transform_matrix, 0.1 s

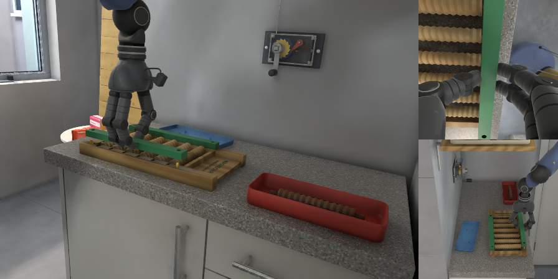R 507 121 70, 0 -1 -100, -74 -67 0, 17, tips 0 -20 175, 15 20 177, -15 20 177. Base. Camera 429 -601 291, 33 90 -29, 94 -33 7
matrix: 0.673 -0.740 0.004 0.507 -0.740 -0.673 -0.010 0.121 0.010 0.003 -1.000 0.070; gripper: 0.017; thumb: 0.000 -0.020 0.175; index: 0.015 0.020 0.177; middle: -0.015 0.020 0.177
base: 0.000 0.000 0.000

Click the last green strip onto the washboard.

matrix: 0.683 -0.730 0.002 0.506 -0.730 -0.683 -0.003 0.121 0.004 0.000 -1.000 0.065; gripper: 0.002; thumb: 0.000 0.011 0.159; index: 0.015 -0.006 0.165; middle: -0.015 -0.006 0.165
